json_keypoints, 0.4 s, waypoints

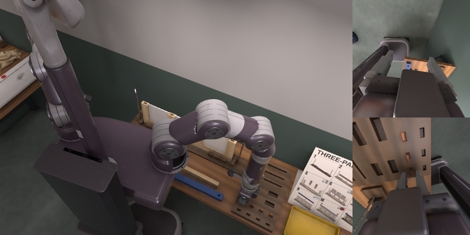R 170 -483 65, -1 -1 -100, -99 17 0, 26. L 270 373 204, -1 -1 -100, 99 -17 -1, 94. Base. Camera -400 -393 1276, 58 22 -78, 34 -94 -2
{"right": {"points": [170.7, -482.8, 185.3, 192.9, -487.3, 65.2, 147.2, -479.6, 65.4]}, "left": {"points": [271.1, 373.8, 323.7, 326.3, 363.5, 203.3, 213.9, 382.5, 204.1]}, "base": [0.0, 0.0, 0.000]}

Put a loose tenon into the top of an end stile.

{"right": {"points": [170.5, -482.9, 163.4, 192.7, -487.3, 43.3, 147.0, -479.5, 43.5]}, "left": {"points": [271.1, 373.8, 323.7, 326.3, 363.4, 203.3, 213.9, 382.3, 204.1]}}
